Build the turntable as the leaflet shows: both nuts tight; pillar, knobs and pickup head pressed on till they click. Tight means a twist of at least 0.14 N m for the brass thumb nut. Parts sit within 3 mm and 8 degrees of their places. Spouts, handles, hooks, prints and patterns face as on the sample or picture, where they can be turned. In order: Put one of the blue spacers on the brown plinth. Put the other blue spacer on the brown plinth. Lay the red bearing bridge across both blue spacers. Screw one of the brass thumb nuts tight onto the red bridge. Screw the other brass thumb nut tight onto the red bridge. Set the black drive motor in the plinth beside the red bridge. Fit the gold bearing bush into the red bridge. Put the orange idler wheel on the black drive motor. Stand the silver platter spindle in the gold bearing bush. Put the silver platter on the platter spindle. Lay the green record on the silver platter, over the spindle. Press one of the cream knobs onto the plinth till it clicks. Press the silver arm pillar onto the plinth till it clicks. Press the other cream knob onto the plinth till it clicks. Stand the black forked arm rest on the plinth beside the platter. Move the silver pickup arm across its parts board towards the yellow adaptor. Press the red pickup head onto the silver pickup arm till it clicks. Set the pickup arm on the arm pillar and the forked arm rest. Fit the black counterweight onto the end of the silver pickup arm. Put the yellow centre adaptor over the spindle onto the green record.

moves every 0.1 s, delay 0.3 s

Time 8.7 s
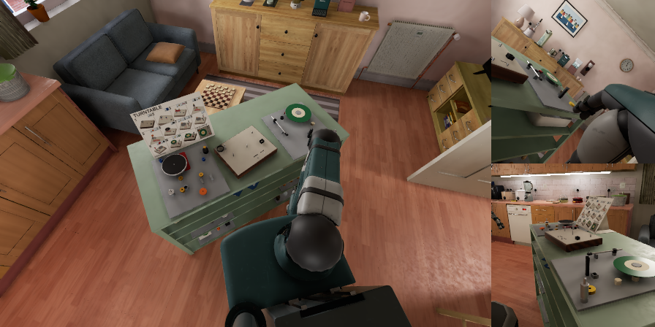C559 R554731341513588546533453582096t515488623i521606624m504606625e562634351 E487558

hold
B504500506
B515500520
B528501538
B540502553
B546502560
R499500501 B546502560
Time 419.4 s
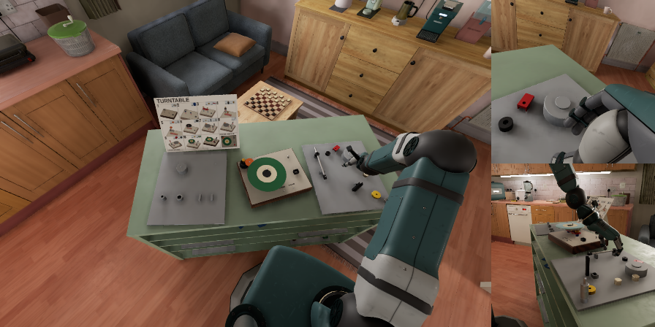C559 R623706381475593527584507554036t515522625i524572626m507572626e591585305 E532558

R526507513494487490500
R525507513494488491500
R522507511495490492500
R517507508496491494500
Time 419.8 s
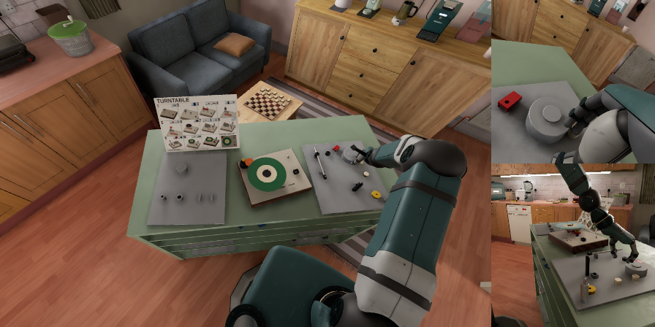C559 R636709386485598513572502569036t515522625i524572626m507572626e595594307 E532558

R511507506497494495500
R507507504499496497500
R504505502
hold
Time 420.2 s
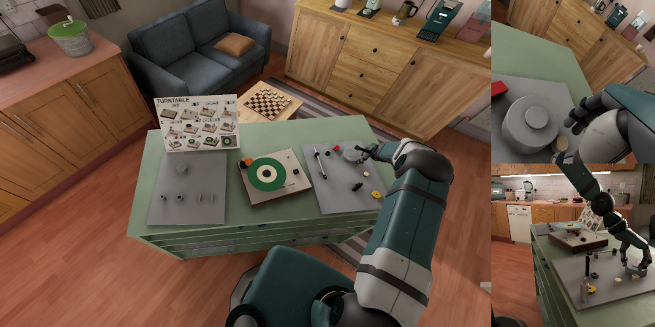C559 R644713390494600504561500579036t515522625i524572626m507572626e597603307 E532558

R500500499500500500500
hold
R500501500
R501508500
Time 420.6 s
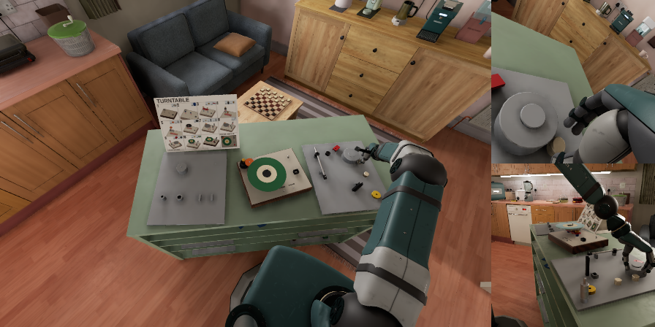C559 R646714391496600503560500580036t515522625i524572626m507572626e597605308 E532558

R501515500
R501516500
R500512500
R500507500
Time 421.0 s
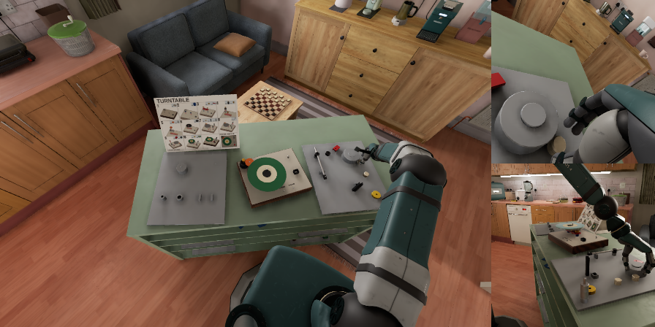C559 R646717391496600503559500580036t515522625i524572626m507572626e598608308 E532558

hold
R500500500
hold
hold
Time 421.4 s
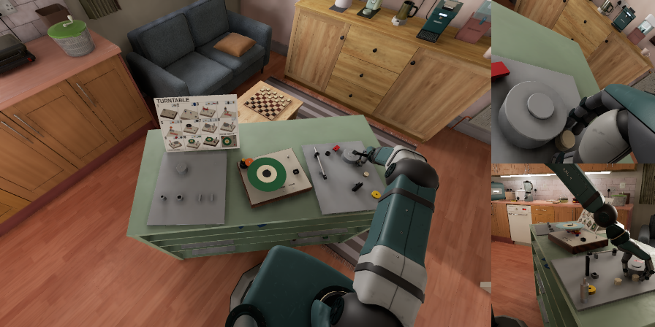C559 R646721391496600503560500580036t515522625i524572626m507572626e598611308 E532558

hold
Rt500507500i500493500m500494500
hold
Rt500507500i500493500m500494500
Rt500506500i500493500m500494500
Rt500505500i500493500m500494500
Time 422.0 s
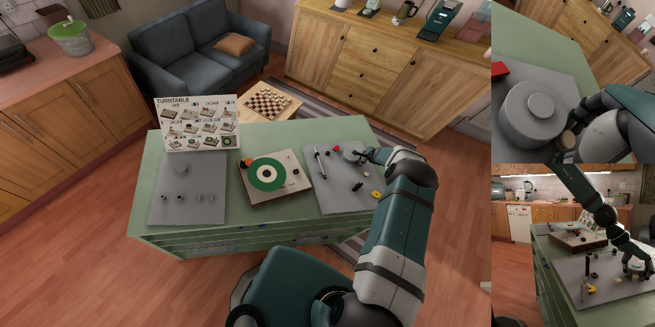C559 R646721391496600503560500580030t515524625i524569626m507570626e598611308 E532558

Ri500493499m500494499
Rt500505499i500497499m500498499
Rt501511497i499496498m499497498
Rt502516495i499495498m499496498
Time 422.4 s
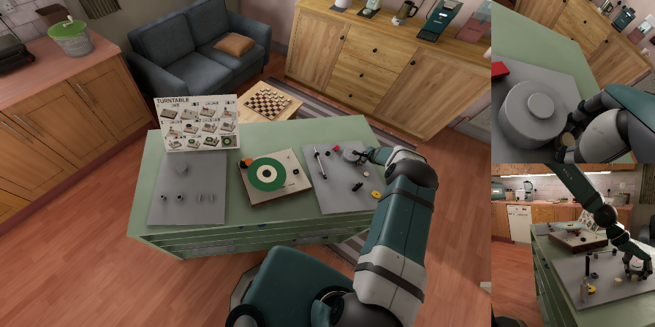C559 R646721391496600503560500580018t515529625i524562626m507563626e598611308 E532558

Ri498494498m499494497
R500493500t501515495i498491497m500492497
R500482500t501514496
R496470498
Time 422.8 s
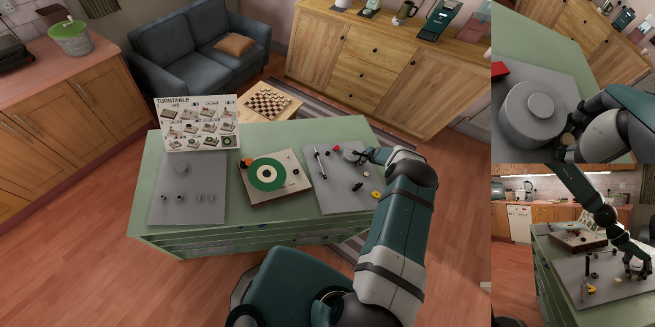C559 R646721391496600503560500580016t515532625i524562626m506563626e598611308 E532558

R490461496500499500500
R479461491499498500500
R466471485499497501500
R457481481499496500500
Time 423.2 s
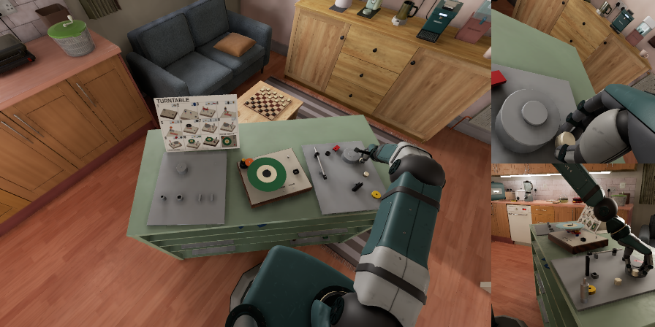C559 R645714391496600503559500580016t515531625i524561626m506563625e597604307 E532558

R453489480500495500500
R451494480500494500500
R451496479499494500500
R451498479499494501500
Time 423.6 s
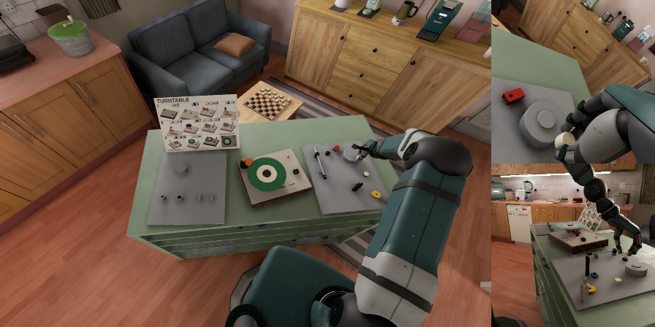C559 R630700384496600503555499584016t515531625i524561625m506563625e589581305 E532558

R451500479499493501500
R451501480499493500500
R451501480500493500500
R451502479500492500500
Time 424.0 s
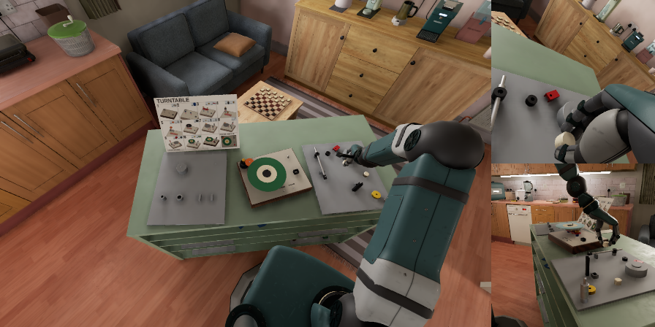C559 R609699375496600503547500588016t515531625i524561625m506563625e581571303 E532558

R450503479499492501500
R450504480499491501500
R451504480500491500500
R451505480500491500500
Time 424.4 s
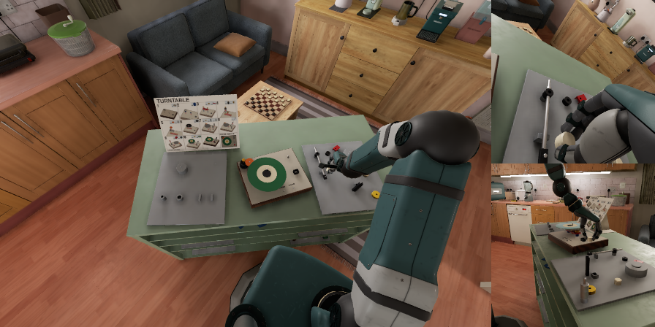C559 R589699365496600502536499593016t515531625i524561625m506563625e572566303 E532558

R453506481499490501500
R458507483499491500500
R464507485500492500500
R473507489500494501500
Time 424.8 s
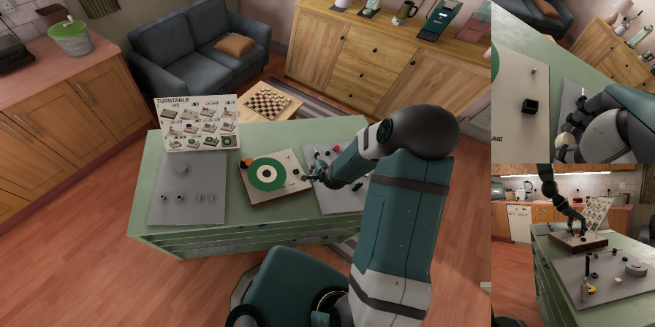C559 R568701356496600501523500597016t515531625i524561625m506563625e562564304 E532558

R482508493500497501500
R490507496500498501500
hold
hold
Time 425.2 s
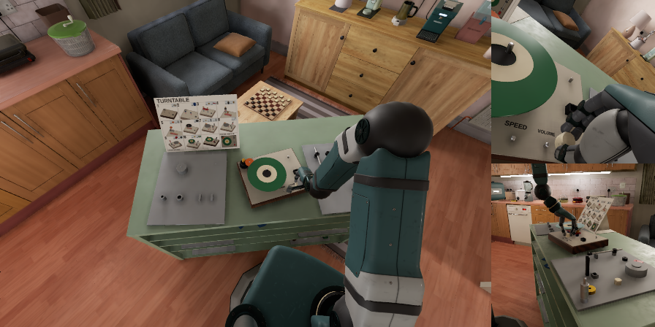C559 R555704351495600501513500599016t515531625i524561625m506563625e556566306 E532558

hold
R500500502
R500500504
R501500503500500500500
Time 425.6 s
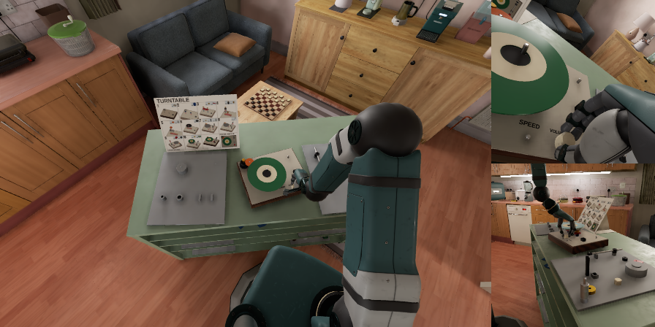C559 R553706350495600501512500599016t515531625i524561625m506563625e555567306 E532558

hold
hold
hold
R500501500
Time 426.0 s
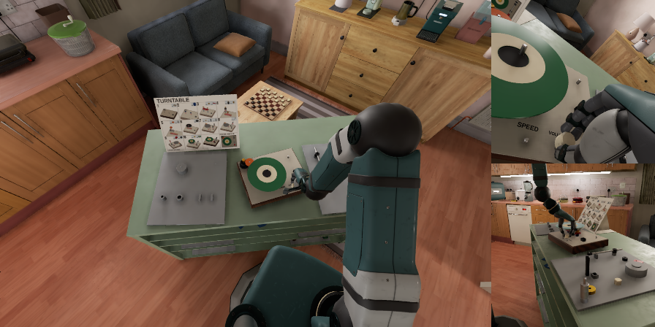C559 R553706351495600501512500599016t515531625i524561625m506563625e555567306 E532558

R500503500
R500505500
R500505500
R500505499
R500505499
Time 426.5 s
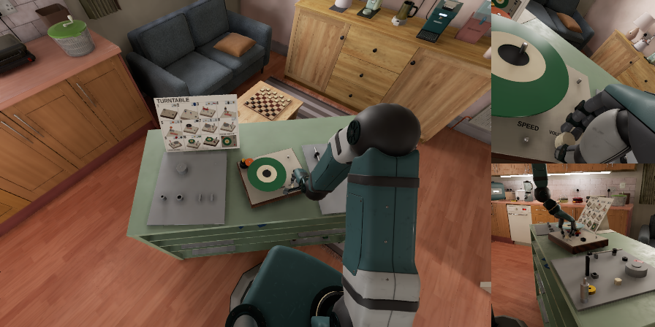C559 R553707351495600501512500599016t515531625i524561625m506563625e555568307 E532558

R500505500
R500506500
R500505500i499492498m500493498
hold
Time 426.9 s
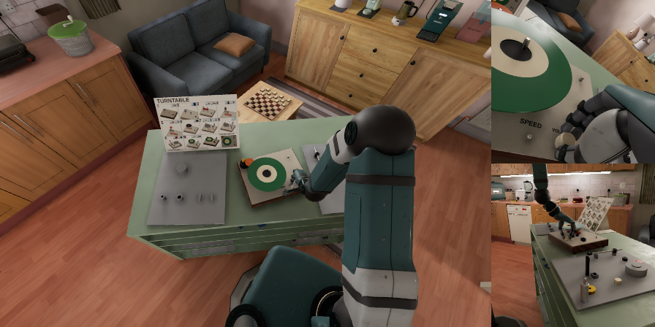C559 R553709351495600501512500599016t515531625i524561625m506563625e555570308 E532558

hold
hold
hold
hold
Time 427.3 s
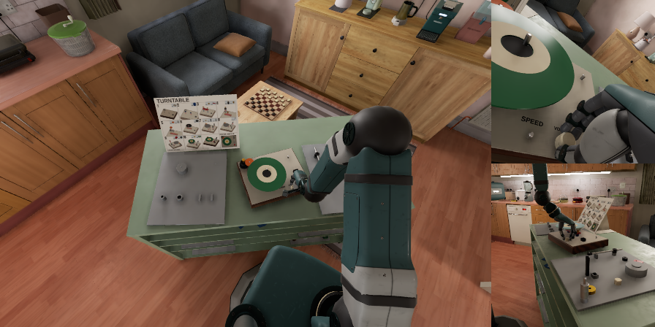C558 R553710351495600501512500599016t515531625i524561626m507563626e556571309 E532558

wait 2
Rt502516495m499492497
R500502500t504527489i497487495m499487494
R500504500t506539481i496480492m499481491
R500506500t506540479i496479491m499480490
R499507500
R499509500
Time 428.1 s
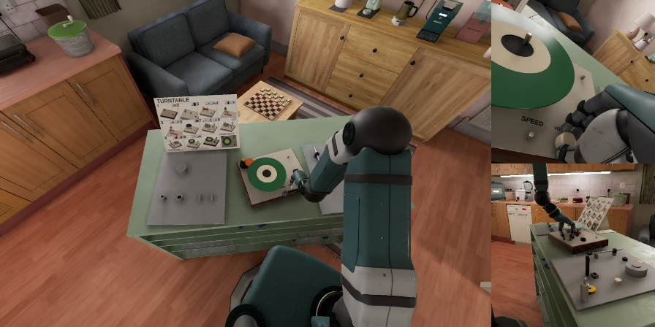C558 R554711351495600501512500599014t515532624i524561626m507563625e556571309 E532558

R499511500
R499512500
R499514500
R499516500
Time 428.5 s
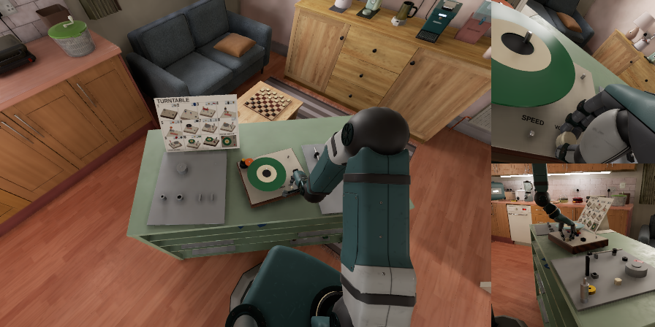C558 R554712352495600501512499599014t515532624i524560625m508562625e556572311 E532558

R499517499
R499518499
R500501502500500500500
hold
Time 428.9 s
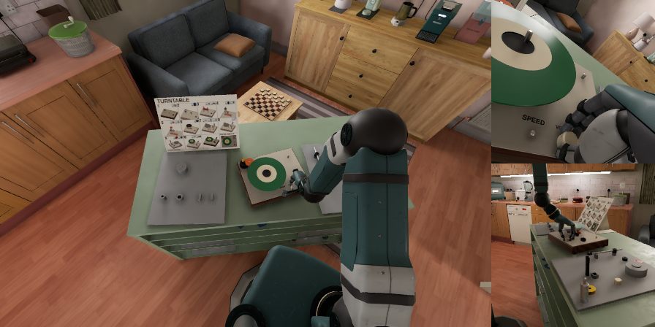C558 R553712352495600502512499599013t515532624i524559625m508562624e556573312 E532558

R500503502
hold
hold
hold
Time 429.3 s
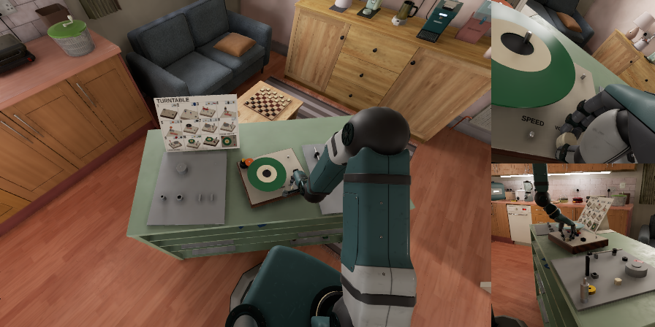C558 R554711352495600502512499599014t514531624i524559625m508562624e556572310 E532558

R500500501
hold
hold
R500501501
R500500500
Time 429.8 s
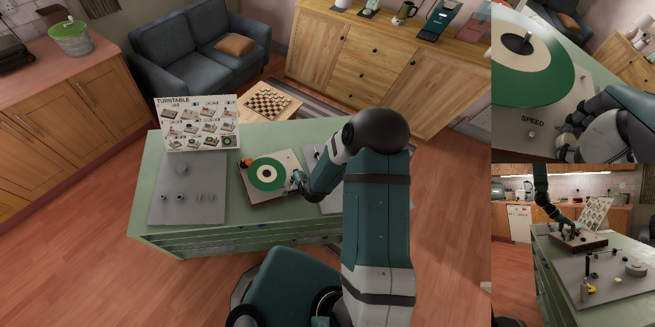C558 R554711351495600502512499599014t515531624i524559625m508562625e556572310 E532558

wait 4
Rt503522492i498490496m498490496
Rt500501500i500499500m500499500
Rt500498500i500502500m500502500
Rt500496500i500504500m501504500
Ri500504500m501504500
hold
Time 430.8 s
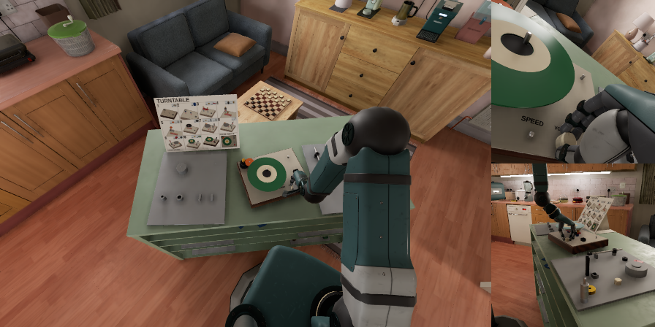C559 R554711351495600502512499599017t514529624i524560625m507562625e556572309 E532558

Rt500498500i500503500m500501500
Rt501500500
R501495501m499499500
R502487501i499501500
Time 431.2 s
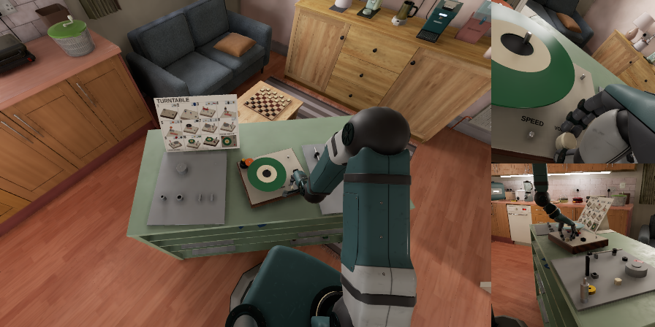C559 R554711351495600502512499599024t514526624i525564625m508567625e556572309 E532558

R513483500500503500500t500501500m499500500
R531485497499507500500
R545490495499510500500
R551493494500512499500
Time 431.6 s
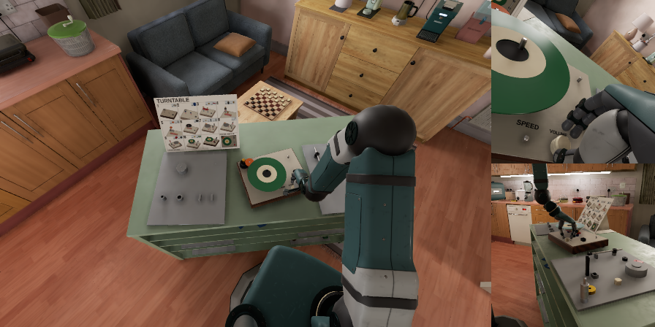C559 R556707351495600502514499599024t515527624i524566625m507566625e557568307 E532558

R553495493500512499500
R554496493500512499500
R554496494499511499500
R554496494499511499500
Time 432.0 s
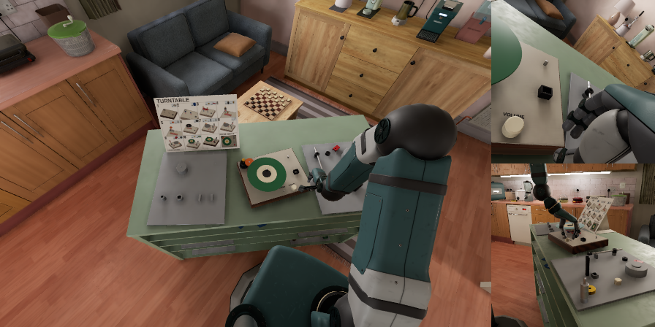C559 R576703349496600502530499595024t515527624i523566625m507566625e569565302 E532558

R554497493500511499500
R554497493500511499500
R554498493499510499500
R554498493499510499500
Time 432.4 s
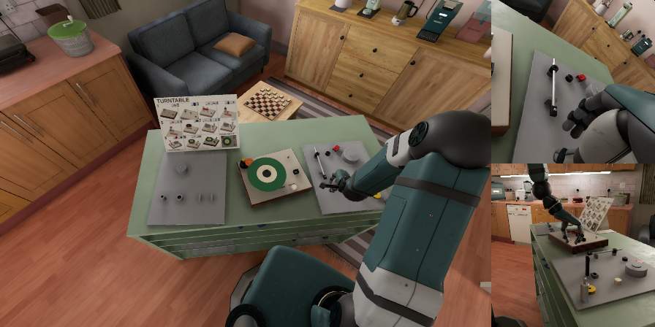C559 R598702347497600502546500589024t515527624i523566625m507566625e580564298 E532558

R553498493500510499500
R553498492500509499500
R553498492499509499500
R553499492499508499500
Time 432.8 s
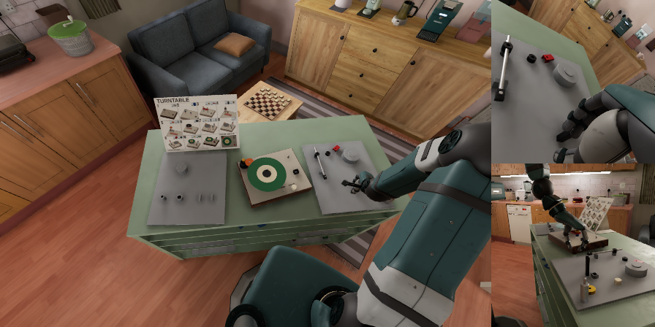C559 R621701344498600501559500581024t515527624i523566625m507566625e591565293 E532558

R552499493500508499500
R550500493500507499500
R545501494499506499500
R538502494499505499500
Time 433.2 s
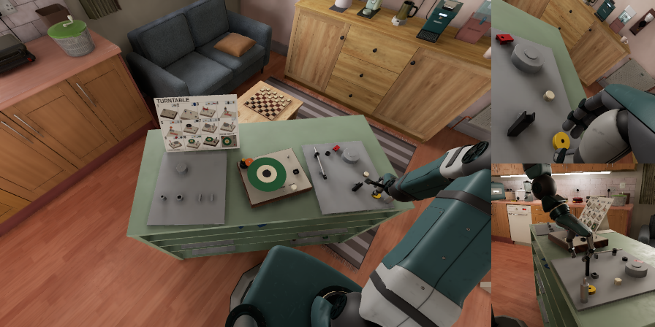C559 R643700342499600501569500573024t515527624i523566625m507566625e600569289 E532558

R529504495500504499500
R518506497
R510506498500501500500
hold
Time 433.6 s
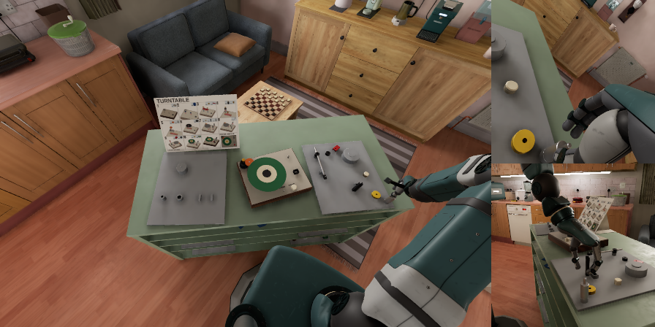C559 R659701340500600500574500567024t515527624i523566625m507566625e606574286 E532558

hold
hold
hold
Rt500494500i500506500m500506500
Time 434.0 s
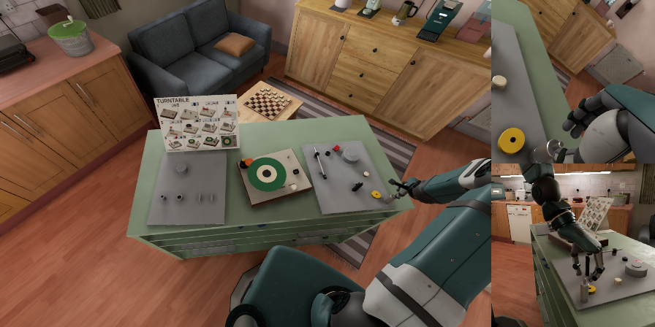C559 R662703339500600500575500566024t515527624i523566625m507566625e608576286 E532558

hold
hold
hold
R500501500
R499510498
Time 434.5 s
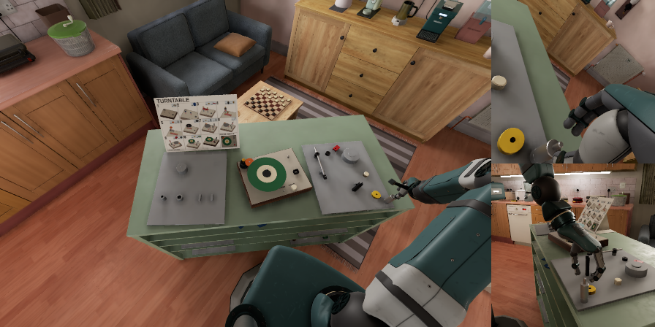C559 R662703339500600500575500566035t515522624i524572625m507572625e608575286 E532558

R498520497
R499526498
R500526499501500499500
R500522499
R500516499
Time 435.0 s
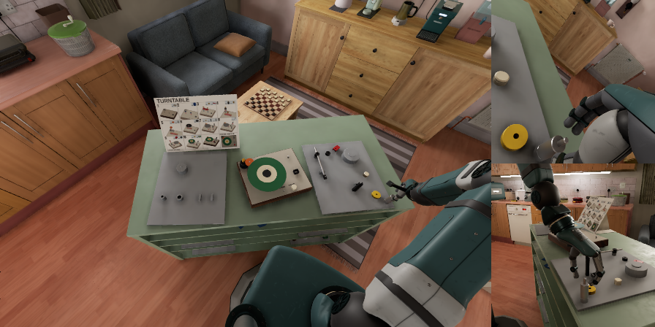C559 R662708338500600500575500566036t515522624i524572625m507572625e610581288 E532558

R500509499
hold
hold
hold
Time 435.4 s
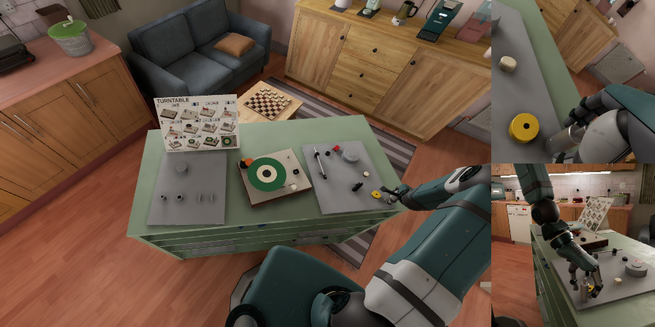C559 R661717338501600500575499566036t515522624i524572625m507572625e612586289 E532558

hold
hold
R499500500
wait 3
Rt500505500i500495500m500495500
hold
Ri500495500m500495500
Rt500504500i500495500m500495500
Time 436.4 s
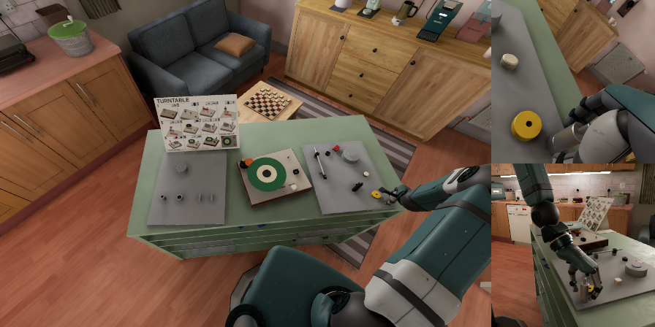C559 R661717338501600500575499566035t515522624i524572625m507572625e612586289 E532558

Rt500503500i500495500m500495500
Rt500503500i500495500m500495500
Rt500504500i500495500m500495500
Rt500499500i501500500m500495500
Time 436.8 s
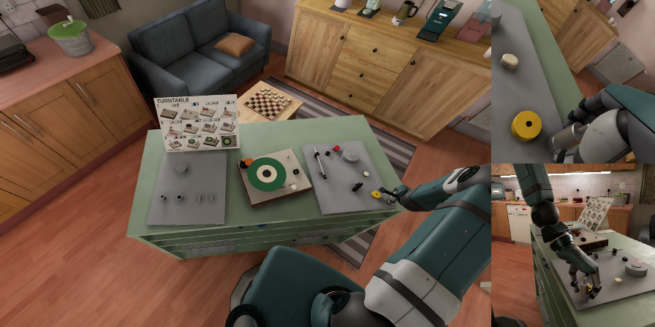C559 R661717338501600500575499566023t515527624i524566625m507565625e612586289 E532558

Rt500501500i500499500m500499500
Rt501506499i499497499m500498499
Rt501511497i499495498m499497498
Rt501509498i499496499m499498499
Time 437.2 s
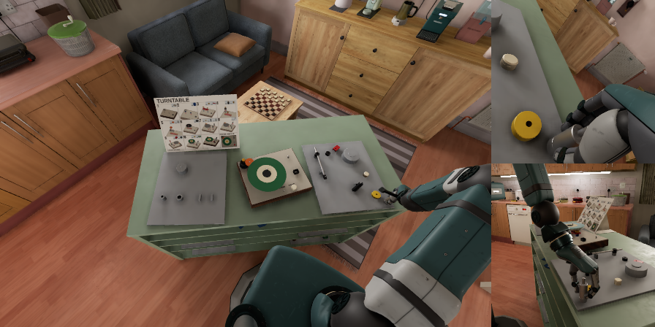C559 R661717338501600500575499566019t515527625i524563626m507561626e612586289 E532558

R500494500t501509498i499496499m500497499
R499482500i499495499
R493471504500499500500t500509498i499493498m500495498
R482464509500497500500t500510498
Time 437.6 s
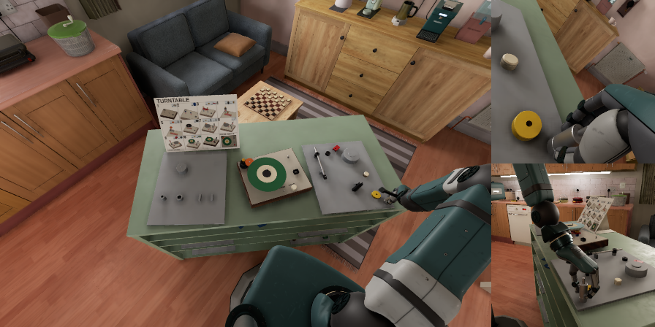C559 R661717338501600500575499566017t515529624i524562625m506561625e612586289 E532558

R471465514500494500500t500511497
R463471519499492500500t501513497i499493498m500494498
R457478522499491501500t502513496
R454483523500491501500
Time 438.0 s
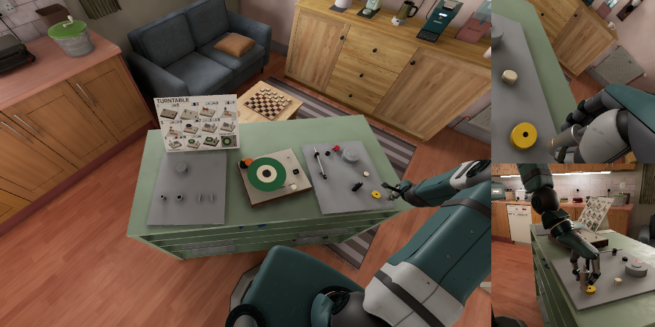C559 R656704341501600501573499569017t515529624i524562625m506561625e605574288 E532558

R453486524500490500500
R453488524500490500500
R453489525500490501500
R452490525500489501500
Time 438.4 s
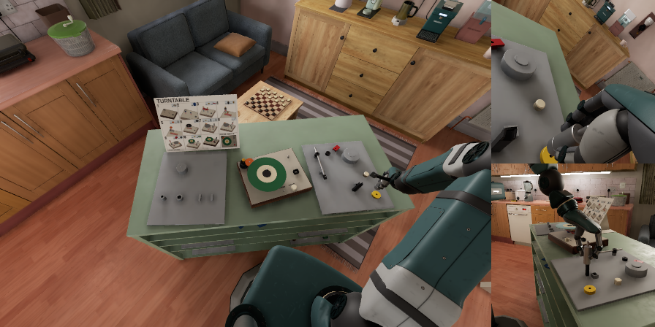C559 R638695349500600500563500578016t515530624i524562626m507561625e594566291 E532558

R451492524500489500500
R451493524500489500500
R451493525500489501500
R451494525500490501500
